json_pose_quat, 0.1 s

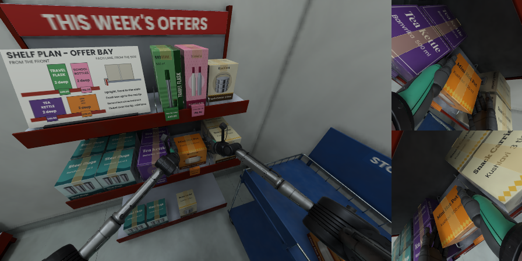R 608 4 939, 15 95 -29, 83 -28 -48, 26, tips 55 104 74, 26 141 100, 3 150 105, -18 142 101, -40 122 86. L 587 44 938, 64 -72 -29, -54 -68 50, 28, tips 56 -104 74, 26 -143 97, 3 -151 105, -17 -142 101, -39 -119 89. Base. Head 0 36. Camera 101 0 1428, 79 0 -61, 0 -100 0
{"right": {"position": [0.608, 0.004, 0.939], "rotation": [0.494, -0.725, -0.345, -0.336], "gripper": 0.026, "thumb": [0.055, 0.104, 0.074], "index": [0.026, 0.141, 0.100], "middle": [0.003, 0.150, 0.105], "ring": [-0.018, 0.142, 0.101], "little": [-0.040, 0.122, 0.086]}, "left": {"position": [0.587, 0.044, 0.938], "rotation": [0.381, 0.794, -0.119, 0.458], "gripper": 0.028, "thumb": [0.056, -0.104, 0.074], "index": [0.026, -0.143, 0.097], "middle": [0.003, -0.151, 0.105], "ring": [-0.017, -0.142, 0.101], "little": [-0.039, -0.119, 0.089]}, "base": [0.000, 0.000, 0.000], "head": [0.001, 0.627]}

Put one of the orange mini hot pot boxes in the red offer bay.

{"right": {"position": [0.607, 0.003, 0.938], "rotation": [0.503, -0.720, -0.344, -0.331], "gripper": 0.024, "thumb": [0.056, 0.104, 0.074], "index": [0.024, 0.138, 0.103], "middle": [0.002, 0.148, 0.107], "ring": [-0.019, 0.141, 0.102], "little": [-0.040, 0.123, 0.085]}, "left": {"position": [0.586, 0.046, 0.938], "rotation": [0.391, 0.788, -0.121, 0.459], "gripper": 0.027, "thumb": [0.055, -0.104, 0.074], "middle": [0.003, -0.147, 0.108], "ring": [-0.018, -0.140, 0.102], "little": [-0.038, -0.117, 0.091]}, "base": [0.000, 0.000, -0.001]}
